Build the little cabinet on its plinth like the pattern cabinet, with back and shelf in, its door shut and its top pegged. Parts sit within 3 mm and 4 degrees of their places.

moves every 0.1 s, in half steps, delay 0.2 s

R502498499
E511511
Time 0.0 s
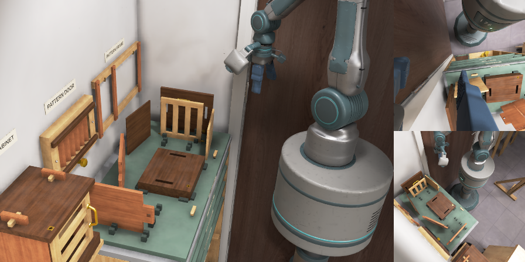C531 R564675606500600500438500422090e608549547

E536536
E567567
E590590
E593593
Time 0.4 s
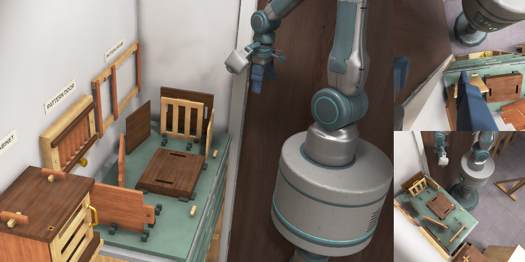C531 R564675606500600500438500422090e608550548

E573573
hold
hold
hold
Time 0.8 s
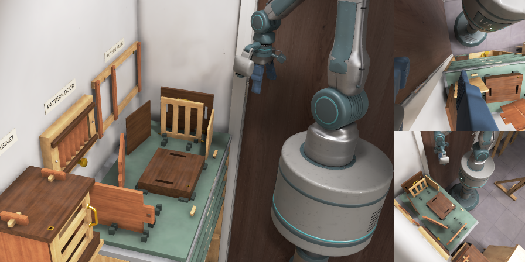C531 R564675606500600500438500422090e608550548

hold
hold
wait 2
R500494497
R500484497e500488500
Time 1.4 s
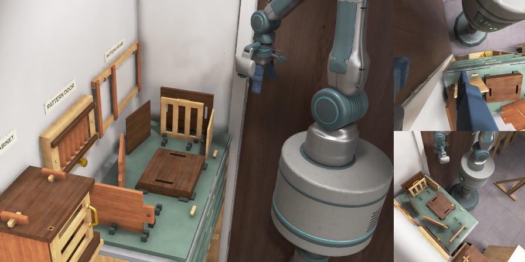C531 R564675606500600500438500422090e608550548

R502472499e498472501
R502458499e498460501
R502450499e502456499
R500446497e503456495
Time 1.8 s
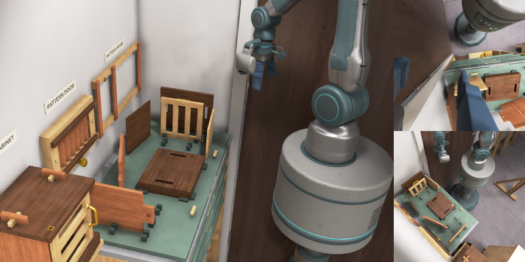C531 R564671606500600500438500422090e608547547

R502450496e502458499
R503456498e498458501
R502458499e497458502
R502458499e497458502
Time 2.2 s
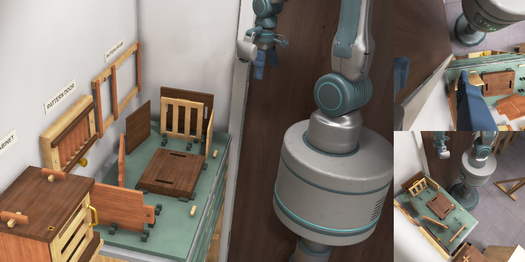C531 R564661606500600500438500422090e609538546

R500456497e498458501
R500456497e498458501
R502456499e498458501
R502456499e498458501
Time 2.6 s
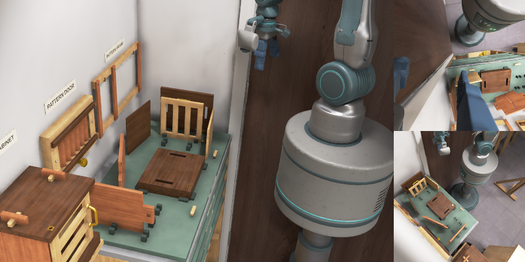C531 R564652606500600500438500422090e609529546

R502458499e498458501
R500464497e497460505
R502474496e493464511
hold
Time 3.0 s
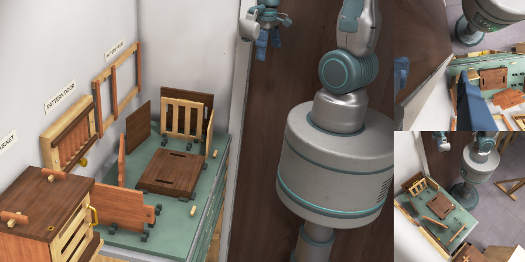C531 R564643606500600500438500422090e609520546

R502496499
hold
hold
hold
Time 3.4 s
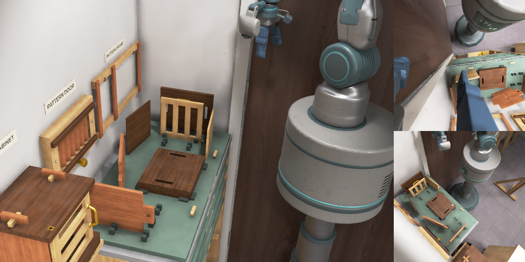C531 R564641606500600500438500422090e608515548

B499501500
B494508500
B486521500
B478534500
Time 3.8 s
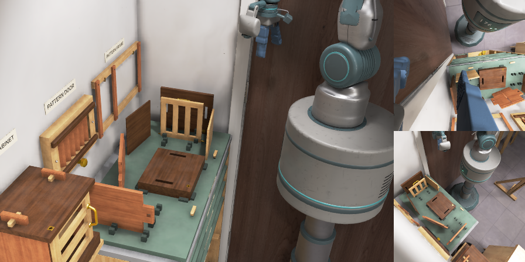C531 R564641606500600500438500422090e608515547

B472542499
B469546499
B470545500
B474539500
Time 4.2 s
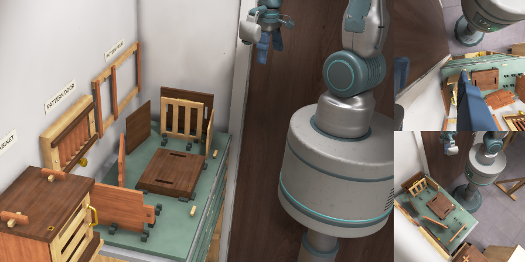C531 R562641587500600500437500422090e607515532

B481528500
B490515500
hold
hold
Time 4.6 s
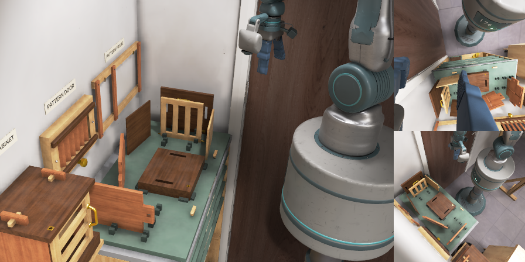C531 R561641569500600500437500422090e605516513

hold
hold
hold
hold
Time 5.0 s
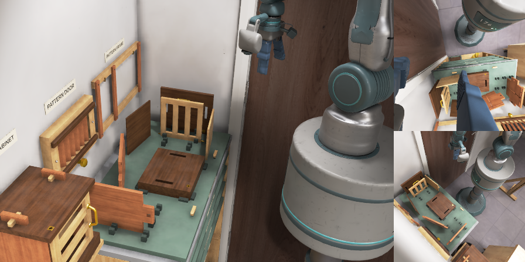C531 R561641571500600500437500422090e605516512

hold
hold
R486512488501498504460
R469526474503496508460
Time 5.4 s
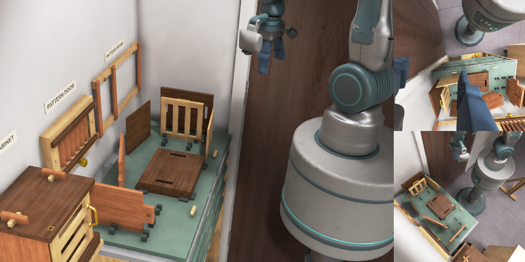C531 R561641570500600500437500422090e605515512

R449542458505494509460
R435552449504494512500
R429560443504494515460
R430560442505494516480
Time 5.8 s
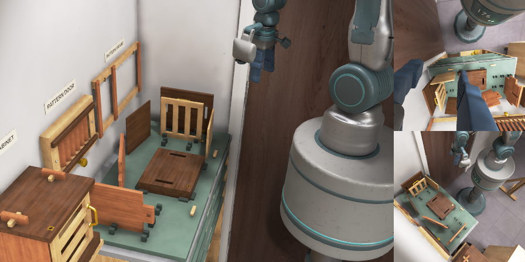C531 R553648565495600502440499420058e603516513

R432562443506492515500
R432562443506492515500
R432562443509494516500
R432562444509496518500
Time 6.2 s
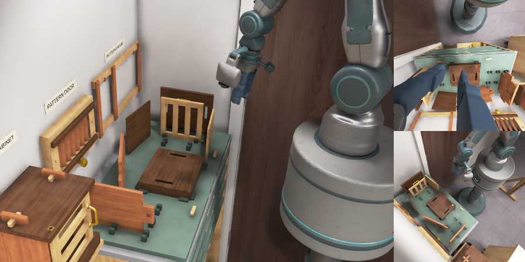C531 R538661553485599506444497417030e592518518

R426562445512494518500
R422560448514494522500
R416552444515494524500
R413548438515492528500
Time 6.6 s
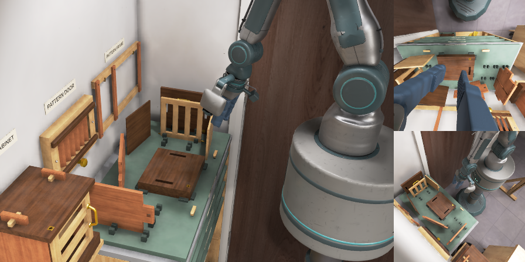C531 R523676543474596513448497415030e574524520

R419550434516490530500
R428552431515490530500
R440554424515490531500
R450554418516488530500
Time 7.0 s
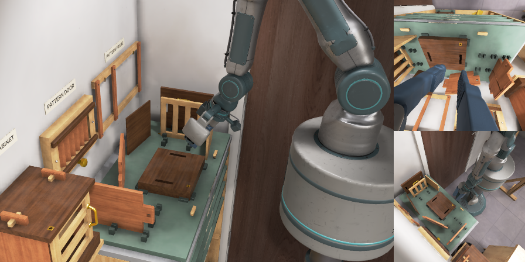C531 R505687530456587522453498412030e552535514

R462552412514486529500
R472548407514486529500
R475542404514484531500
R473536401513482531500
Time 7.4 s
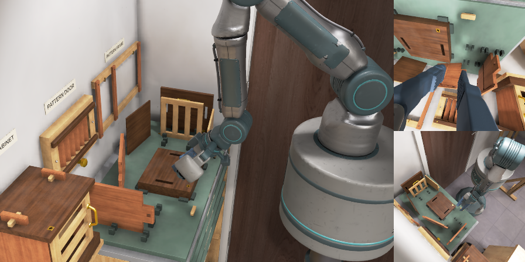C531 R495699512438574526461500408030e533554497

R469530405509482531500
R464524415507484529500
R463522446504490522500
R468518480501494512500
